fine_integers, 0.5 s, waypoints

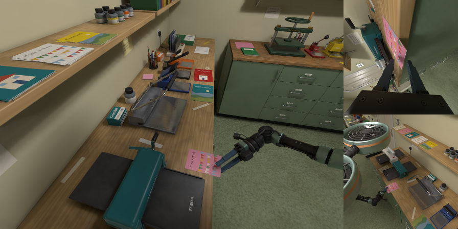R 251 -179 7, 91 -11 -39, -33 38 -87, 36. Camera 631 2 616, -42 -62 -66, -84 55 2
25125,-17909,669,-10961,17716,-8577,3604

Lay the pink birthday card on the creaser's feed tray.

26322,-19349,5122,-10945,17761,-8498,465
